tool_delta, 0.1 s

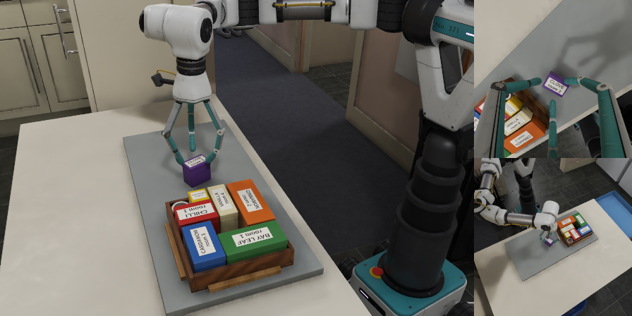R -106 549 842, -4 100 -3, 77 5 64, 57, tips 0 -35 200, 30 17 200, -30 17 200. Base. Camera 645, -1 55 83, 100 1 0

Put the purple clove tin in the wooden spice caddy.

R501499519495499500501t500500500i500501500m500500500 B500500500
